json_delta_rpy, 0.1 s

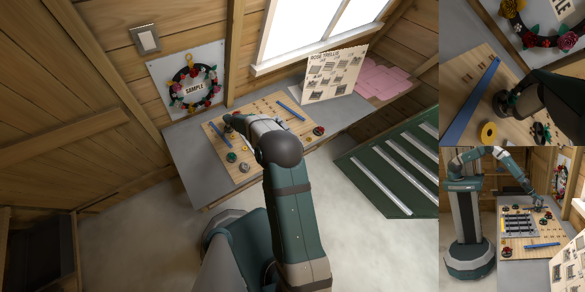R 254 658 841, 17 -1 -98, 7 100 0, 6, tips 15 32 123, 16 60 124, 6 45 63. Base. Head 63 63. Camera -31 230 1585, 21 41 -89, 89 -45 0

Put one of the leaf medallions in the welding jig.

{"arm": {"position": {"x": 0.3, "y": -0.5, "z": 13.2}, "grip": 0.00}}
